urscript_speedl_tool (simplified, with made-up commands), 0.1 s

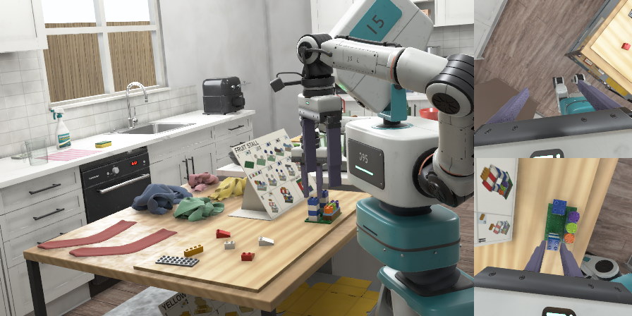R 223 545 1906, 0 100 0, 88 0 -47, 37. L 158 287 1160, 0 100 0, -22 0 98, 128. Base. Camera 657, -2 20 98, 100 8 0

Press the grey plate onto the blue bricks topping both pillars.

right: speedl(in_tool([-0.122, -0.079, -0.041, 0.01, 0.00, -0.45]), a=5)
right: rq_move(181)
left: speedl(in_tool([0.000, 0.000, 0.000, 0.00, 0.00, 0.00]), a=5)
left: rq_move(0)
set_base([0.000, 0.000, 0.00])
